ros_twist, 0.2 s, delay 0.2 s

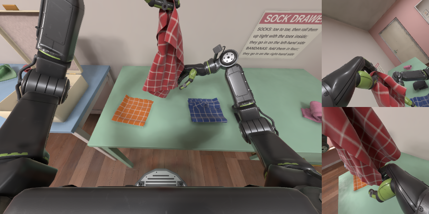R 501 -83 378, -48 60 -64, 78 63 0, 30, tips 15 25 124, 21 70 125, 4 70 125, -13 70 122, -28 72 109. L 493 -28 656, 13 -70 -71, -12 70 -71, 0, tips 16 -49 120, 19 -61 126, 3 -55 124, -13 -52 122, -28 -54 109. Base. Head 0 52. Camera 99 0 719, 61 0 -79, 0 -100 0

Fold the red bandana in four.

right_twist: {linear: {x: 0.011, y: 0.009, z: -0.001}, angular: {x: 0.00, y: 0.00, z: 0.00}}
right_gripper: {position: 0.018}
right_thumb: {thumb_x: 0.000, thumb_y: 0.012, thumb_z: -0.002}
right_index: {index_x: 0.000, index_y: -0.009, index_z: 0.000}
right_middle: {middle_x: 0.000, middle_y: -0.006, middle_z: 0.000}
right_ring: {ring_x: 0.000, ring_y: -0.011, ring_z: 0.000}
right_little: {little_x: 0.000, little_y: -0.011, little_z: 0.000}
left_twist: {linear: {x: 0.000, y: 0.000, z: 0.000}, angular: {x: 0.00, y: 0.00, z: 0.00}}
left_gripper: {position: 0.000}
left_thumb: {thumb_x: 0.000, thumb_y: 0.000, thumb_z: 0.000}
left_index: {index_x: 0.000, index_y: 0.000, index_z: 0.000}
left_middle: {middle_x: 0.000, middle_y: 0.000, middle_z: 0.000}
left_ring: {ring_x: 0.000, ring_y: 0.000, ring_z: 0.000}
left_little: {little_x: 0.000, little_y: 0.000, little_z: 0.000}
cmd_vel: {linear: {x: 0.000, y: 0.000}, angular: {z: 0.00}}
head: {pan: 0.00, tilt: 0.00}
